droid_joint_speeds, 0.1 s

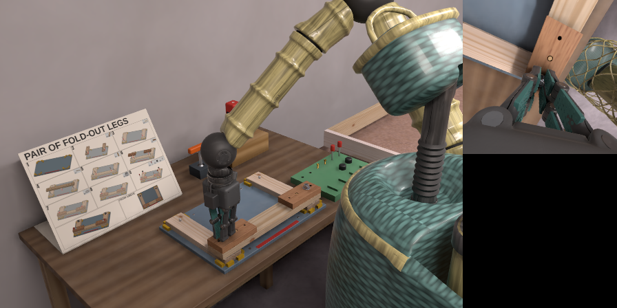R joints 142 0 50 117 137 45 147, 518 146 95, 0 0 -100, -94 -33 0, 9. Torso joints 505. Camera -418 644 862, 77 -44 -46, -52 -85 -5

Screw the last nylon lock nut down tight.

[-0.31, 0.23, 0.29, -0.01, -0.59, 0.36, -1.41, 0.83, -0.001]
